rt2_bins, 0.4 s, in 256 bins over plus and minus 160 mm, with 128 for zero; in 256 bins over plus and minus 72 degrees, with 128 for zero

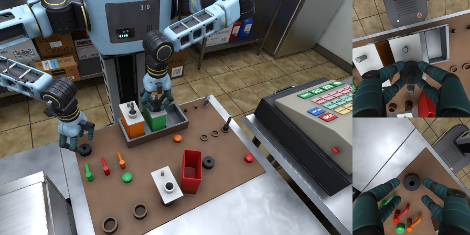R 369 -299 72, 0 1 -100, -70 71 0, 40, tips 19 -28 131, 19 28 131, -19 28 131, -19 -28 131. L 380 -30 161, 0 0 -100, 24 97 0, 20, tips 18 18 130, 19 -18 130, -19 -18 130, -19 18 130. Base. Camera 862 -257 703, -55 36 -75, 46 88 9

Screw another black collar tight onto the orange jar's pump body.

0 128 128 128 128 128 128 164 128 128 128 128 128 128 128 128 128 128 128 128 128 128 128 128 128 100 248 128 124 125 128 136 122 128 136 121 128 120 122 128 128 128
